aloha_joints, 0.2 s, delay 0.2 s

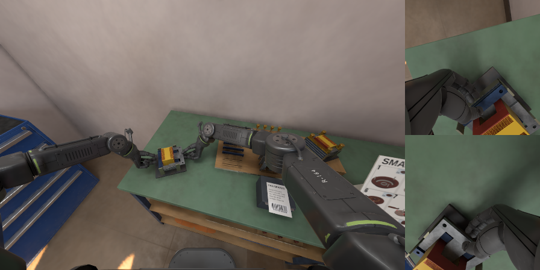R joints 73 9 -101 55 121 -54 105, 542 94 902, -25 92 -29, 8 -28 -96, 14, tips 13 26 104, 20 52 105, 5 53 106, -8 34 55, -18 33 50. L joints 76 62 -102 97 97 -50 134, 505 232 914, 23 -83 -50, 13 -48 87, 14, tips 13 -26 104, 20 -52 105, 5 -52 105, -9 -34 55, -18 -32 50. Torso joints 791. Base. Head 0 46. Camera 135 2 1463, 69 0 -72, 0 -100 0
[1.330, 1.082, -1.775, 1.696, 1.701, -0.865, 2.339, 0.17, 0.013, -0.026, 0.104, 0.020, -0.052, 0.105, 0.005, -0.052, 0.105, -0.009, -0.034, 0.055, -0.018, -0.032, 0.050, 1.269, 0.155, -1.762, 0.952, 2.109, -0.938, 1.826, 0.17, 0.013, 0.026, 0.104, 0.020, 0.052, 0.105, 0.005, 0.053, 0.106, -0.008, 0.034, 0.055, -0.018, 0.033, 0.050, 0.791, 0.000, 0.000, 0.000, 0.000, 0.800]

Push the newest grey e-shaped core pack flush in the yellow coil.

[1.312, 1.094, -1.763, 1.688, 1.732, -0.846, 2.298, 0.18, 0.013, -0.025, 0.105, 0.020, -0.052, 0.105, 0.005, -0.053, 0.105, -0.009, -0.034, 0.055, -0.018, -0.032, 0.050, 1.285, 0.179, -1.758, 0.983, 2.107, -0.945, 1.838, 0.18, 0.012, 0.026, 0.104, 0.020, 0.052, 0.105, 0.005, 0.054, 0.105, -0.008, 0.035, 0.055, -0.017, 0.033, 0.050, 0.791, 0.000, 0.000, 0.000, 0.002, 0.799]
